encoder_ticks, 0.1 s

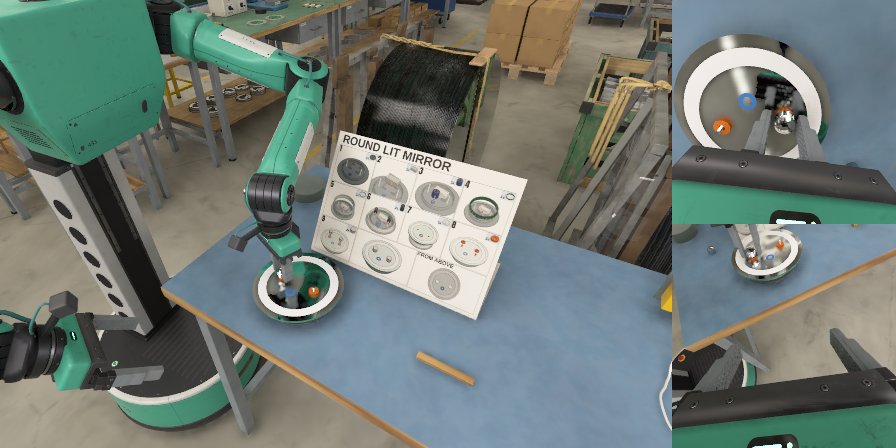R joints 26 83 -50 113 -60 36 -65, 491 -347 132, 33 68 -65, 90 -43 1, 110. L joints 74 10 -97 83 -105 79 -42, 565 -46 57, 0 1 -100, -88 47 0, 32. Torso joints 693. Base. Camera 949 -536 686, -35 69 -63, 90 44 -2
2341,2992,1475,3334,1361,2453,1312,110,2895,2162,944,2996,857,2947,1569,32,693,0,0,2048

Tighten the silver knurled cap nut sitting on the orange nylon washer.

2340,2991,1475,3333,1361,2452,1311,110,2869,2164,976,2995,827,2972,1890,32,694,0,0,2048
